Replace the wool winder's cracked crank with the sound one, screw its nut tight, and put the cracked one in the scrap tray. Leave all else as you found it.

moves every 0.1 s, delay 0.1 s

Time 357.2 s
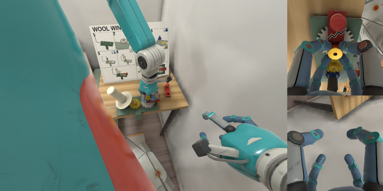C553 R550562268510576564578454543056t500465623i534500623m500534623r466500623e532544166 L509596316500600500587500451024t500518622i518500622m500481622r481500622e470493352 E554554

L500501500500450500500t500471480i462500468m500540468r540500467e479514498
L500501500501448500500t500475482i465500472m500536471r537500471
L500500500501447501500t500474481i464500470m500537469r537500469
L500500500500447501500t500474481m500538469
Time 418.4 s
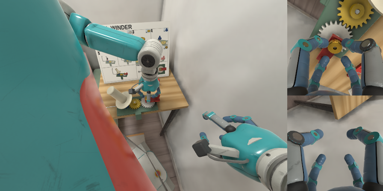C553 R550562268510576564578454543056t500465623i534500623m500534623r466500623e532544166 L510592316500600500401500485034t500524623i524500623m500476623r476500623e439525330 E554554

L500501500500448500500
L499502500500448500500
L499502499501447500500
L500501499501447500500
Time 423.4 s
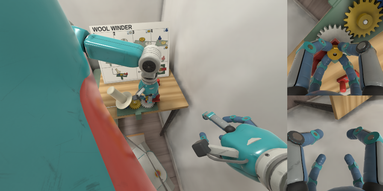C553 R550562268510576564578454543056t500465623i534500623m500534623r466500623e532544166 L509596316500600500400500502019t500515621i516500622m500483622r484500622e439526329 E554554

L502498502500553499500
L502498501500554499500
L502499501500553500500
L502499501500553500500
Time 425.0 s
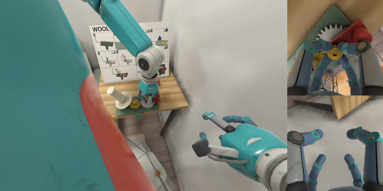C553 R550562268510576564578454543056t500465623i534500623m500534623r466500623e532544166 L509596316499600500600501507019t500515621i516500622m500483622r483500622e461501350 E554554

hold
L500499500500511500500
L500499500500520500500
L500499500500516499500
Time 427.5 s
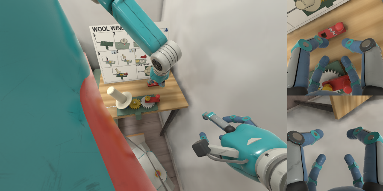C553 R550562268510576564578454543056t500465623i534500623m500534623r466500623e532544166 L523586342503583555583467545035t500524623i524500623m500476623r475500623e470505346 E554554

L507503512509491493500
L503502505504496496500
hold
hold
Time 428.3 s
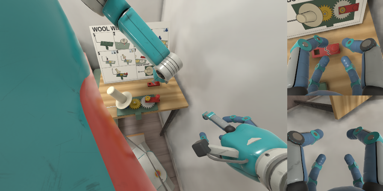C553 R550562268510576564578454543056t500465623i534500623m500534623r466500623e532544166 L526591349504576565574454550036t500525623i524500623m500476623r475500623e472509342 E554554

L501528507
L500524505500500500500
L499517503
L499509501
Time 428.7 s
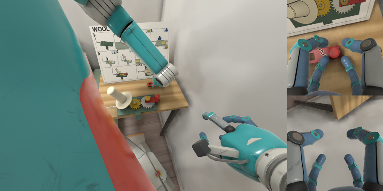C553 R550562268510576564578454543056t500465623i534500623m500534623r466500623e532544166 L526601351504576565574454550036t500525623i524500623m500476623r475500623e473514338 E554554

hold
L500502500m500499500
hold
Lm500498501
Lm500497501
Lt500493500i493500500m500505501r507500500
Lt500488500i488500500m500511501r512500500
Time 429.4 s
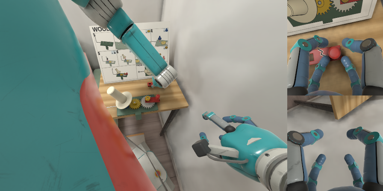C553 R550562268510576564578454543056t500465623i534500623m500534623r466500623e532544166 L526602351504576565574454550034t500524623i524500623m500477623r475500623e473514338 E554554

Lt500488500i488500500m500511500r502500500
Lt500493496i489500494m500512494r512500494
Lt500485488i474500481m500527480r529500480
Lt500478481i465500470m500536469r539500469
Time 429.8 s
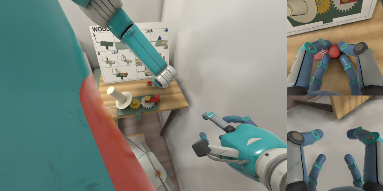C553 R550562268510576564578454543056t500465623i534500623m500534623r466500623e532544166 L526602351504576565574454550018t500515623i516500623m500483623r482500623e473514338 E554554

Lt500479484i471500477m500532474r530500477
Lt500480486i472500479
L500496500r530500478
L500484500
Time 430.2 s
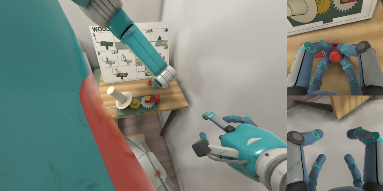C553 R550562268510576564578454543056t500465623i534500623m500534623r466500623e532544166 L526602351504576565574454550014t500513620i513500620m500486621r486500620e473514338 E554554

L500471500r530500477
L499460501
L497453502500501500500
L493451505500502500500t500477483i468500474m500535469r534500472
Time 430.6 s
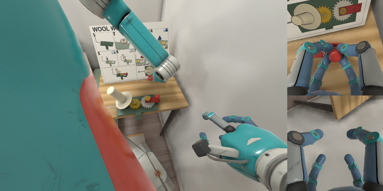C553 R550562268510576564578454543056t500465623i534500623m500534623r466500623e532544166 L526587351504576565574454550014t500513620i513500620m500486621r486500620e469505346 E554554

L490451506500503501500t500474480i465500469m500538463r537500466
L489451507500503500500t500472476i463500463m500540457r539500460
L490453506500503500500
L491458505i463500464m500540458r539500461
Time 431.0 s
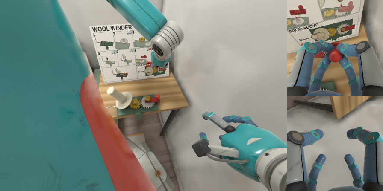C553 R550562268510576564578454543056t500465623i534500623m500534623r466500623e532544166 L522565354507576564576454546013t500513620i513500620m500486621r486500620e461491354 E554554

L492466505500502500500
L495478503
L497488502
hold
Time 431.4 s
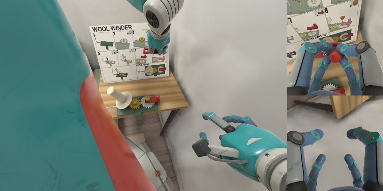C553 R550562268510576564578454543056t500465623i534500623m500534623r466500623e532544166 L519552356509577564577454544013t500512619i513500620m500486621r486500620e457483357 E554554

hold
L500501499
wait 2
Li463501465r539501460
B497500502
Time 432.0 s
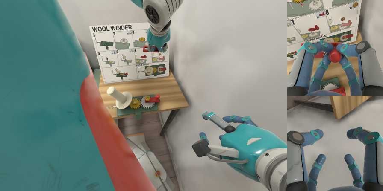C553 R550562268510576564578454543056t500465623i534500623m500534623r466500623e532544166 L519552356508576564577454545013t500512619i513500620m500486621r486500620e457483357 E554554

B491500507
B485500513
B478500519
B470500525
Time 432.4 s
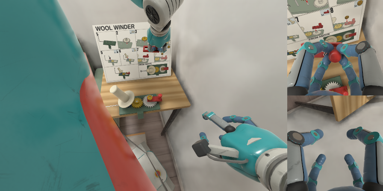C554 R550562267510576564578455543056t500465623i534500623m500534623r466500623e531544165 L519552356508577564577455545013t500512619i513500620m500486621r486500620e454483355 E554554

L498500499 B463501531
B457501538
L498500499t500473477i463501466r539501459 B452501546
B447501552
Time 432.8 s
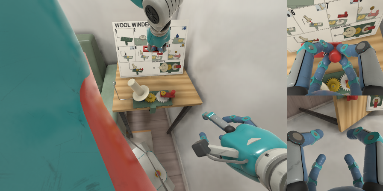C554 R550562268510576564578454543056t500465623i534500623m500534623r466500623e530544165 L518552356508576564577454545013t500512619i513500620m500486621r486500620e453483355 E554554

R499501500 L499501500 B442501559
B437501566
B434501572
B432500579
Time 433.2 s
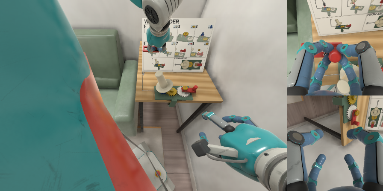C553 R550562268510576564578454543056t500465623i534500623m500534623r466500623e530544165 L518552356508576564577454545013t500512619i513500620m500486621r486500620e451483354 E554554

L499501500 B430499585
R500501501 B429498587
Li464501467r539501458 B428498587
B427498585
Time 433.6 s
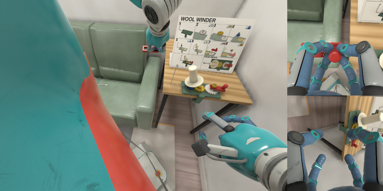C554 R550562268510576564578454543056t500465623i534500623m500534623r466500623e530544165 L518552356508576564577454545013t500512619i513500620m500486621r486500620e451483354 E554554

B428499585
B430498584
B433498583
B435498579
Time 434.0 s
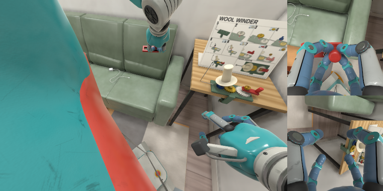C553 R550562268510576564578454543056t500465623i534500623m500534623r466500623e531544166 L518552356508576564577454545013t500512619i513500620m500486621r486500620e451483354 E554554

B438498572
B443499568
L501501500 B449499562
Li464501467m500540457r539501457 B454499558
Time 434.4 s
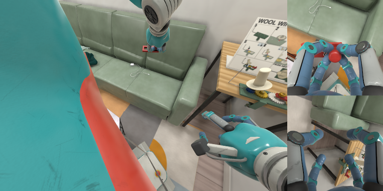C553 R550562268510576564578454543056t500465623i534500623m500534623r466500623e531544166 L518551356509576564577454544013t500512619i513500620m500486621r486500620e453483355 E554554

R501501500 Li464501468r539501457 B460499551
Li464501468r539501457 B468500544
L502501500i464501468r539501457 B475500537
L502502501i464501468r539501457 B482500530
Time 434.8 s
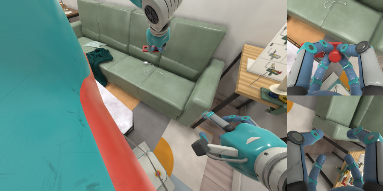C553 R550562268510576564578454543056t500465623i534500623m500534623r466500623e532544167 L518551356508576564577454544013t500512619i513500620m500486621r486500620e455483356 E554554

R501502500 Li464501468r539501457 B490500522
Li464501468r539501457
R501502500 L502502500i464501468r539501456
Li464501468r539501456
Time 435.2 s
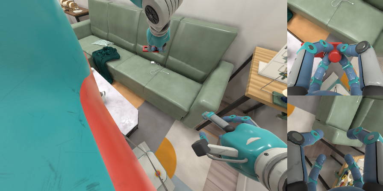C553 R550562268510576564578454543056t500465623i534500623m500534623r466500623e532544166 L518552356508576564577454545013t500512619i513500620m500486621r486500620e457483357 E554554

Li464501468r539501456
Li464501468r539501456
Li464501468r539501456
Li464502468r539501456
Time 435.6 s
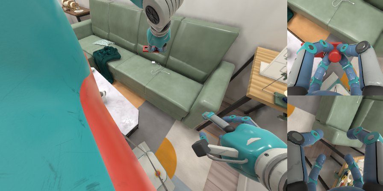C553 R550562268510576564578454543056t500465623i534500623m500534623r466500623e532544167 L519552356508576564577454545013t500512619i513500620m500486621r486500620e457483357 E554554

Li464502469r539501456
Li464502469r539501456
Li464502468r539501455
Li464502468r539501455 B503500501
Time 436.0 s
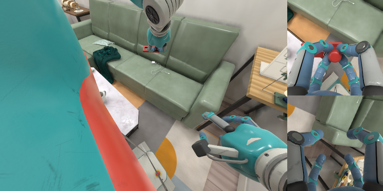C553 R550562268510576564578454543056t500465623i534500623m500534623r466500623e532544166 L519552356508576564577454545013t500512619i513500620m500486621r486500620e457483357 E554554

Li464502468r539501455 B513500504
Li464502468r539501455 B527500507
Li464502468r539501455 B539500505
Li464502468r539501455 B549499507
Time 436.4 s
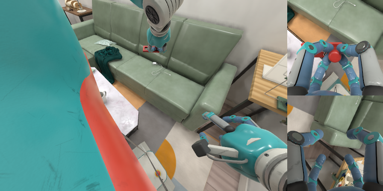C553 R550562268510576564578454543056t500465623i534500623m500534623r466500623e535545169 L519551356509576564577454544013t500512619i513500620m500486621r486500620e460483359 E554554

Li464502468r539501455 B556499511
Li464502468r539501455 B560499516
Li464502469r539501455 B559500517
Lt500473478i464502469r539501455 B555500516
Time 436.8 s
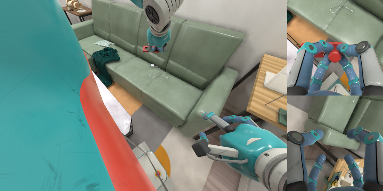C554 R550562268510576564578454543056t500465623i534500623m500534623r466500623e535544168 L519552356508576564577454545013t500512619i513500620m500486621r486500620e458483358 E554554

Li464502469r539501455 B547501512
Li464502469r539501455 B537501508
Li464502469r539501455 B524502501
Li464502469m501540457r539501455 B511502496
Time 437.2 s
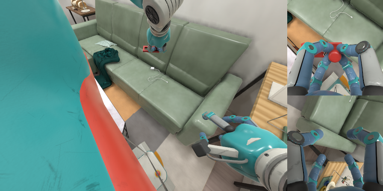C554 R550562267509577564578455543056t500465623i534500623m500534623r466500623e532544166 L518552356508577564577455545013t500512619i513500620m500486621r486500620e457483357 E554554

Li464502469m501540457r539501454 B506502502
Li464502469m501540457r539501454 B509502519
Li464502469m501540457r539501454 B514503537
L500503502i464502469m501540457r539501454 B519503549
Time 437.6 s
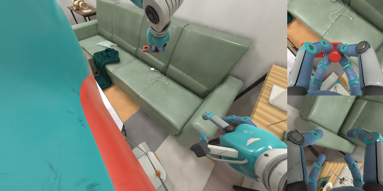C553 R550562268510576564578454543056t500465623i534500623m500534623r466500623e534545168 L519551356508576564577454544013t500512619i513500620m500486621r486500620e456483357 E554554

L499502501i464502469m501540457r539501454 B524503557
R499501500 Li464502469m501540457r539501454 B527505560
Li464502469m501540457r539501454 B528507559
Li464502469m501540457r539501454 B527507555
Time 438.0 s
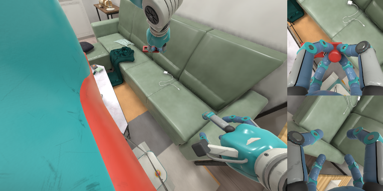C553 R550562268510576564578454543056t500465623i534500623m500534623r466500623e535544169 L518552356508576564577454545013t500512619i513500620m500486621r486500620e454483357 E554554

Li464502469m501540457r539501454 B526509549
L499500499i464502469m501540457r539501454 B524511538
Li464502469m501540457r539501453 B519513526
R500501500 L500501501i464502469m501540457r539501453 B514513513
